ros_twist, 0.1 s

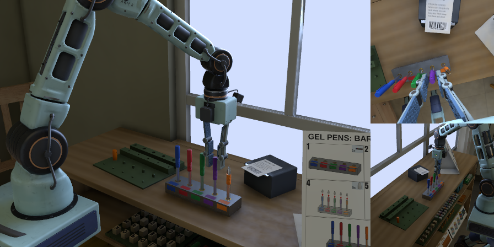R 429 -227 143, 0 0 -100, -6 -100 0, 24. Camera -509 -759 644, 78 52 -34, 56 -83 -1

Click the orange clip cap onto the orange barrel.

twist: {linear: {x: 0.000, y: 0.000, z: 0.068}, angular: {x: 0.00, y: 0.00, z: 0.00}}
gripper: {position: 0.024}
